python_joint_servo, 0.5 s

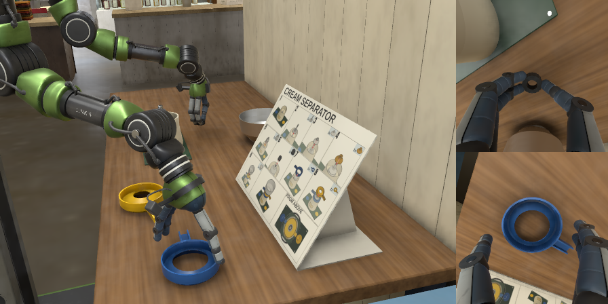R joints 44 -5 85 -10 -41 -164, 368 -511 60, 0 1 -100, -58 81 0, 126, tips 0 -76 145, 12 74 147, -12 74 146. L joints -5 16 61 -36 -58 -110, 582 227 61, -3 -3 -100, 65 76 -4, 24, tips 0 23 145, 12 -18 147, -12 -19 147. Torso joints 814. Base. Camera 245 -1206 545, 27 88 -39, 95 -31 -4
right.servo_j([0.763, -0.082, 1.484, -0.172, -0.721, -2.866])
right.gripper.move(0.126)
right.move_thumb(0.000, -0.076, 0.145)
right.move_index(0.012, 0.074, 0.147)
right.move_middle(-0.012, 0.074, 0.146)
left.servo_j([-0.088, 0.275, 1.056, -0.632, -1.011, -1.928])
left.gripper.move(0.024)
left.move_thumb(0.000, 0.023, 0.145)
left.move_index(0.012, -0.018, 0.147)
left.move_middle(-0.012, -0.019, 0.147)
torso.move(0.814)
base.move(0.000, 0.000, 0.000)

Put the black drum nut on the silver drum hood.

right.move_thumb(0.000, -0.075, 0.145)
right.move_index(0.012, 0.074, 0.146)
left.servo_j([-0.149, 0.030, 1.681, -0.522, -1.310, -2.184])
left.gripper.move(0.009)
left.move_thumb(0.000, 0.015, 0.142)
left.move_index(0.012, -0.010, 0.145)
left.move_middle(-0.012, -0.013, 0.145)
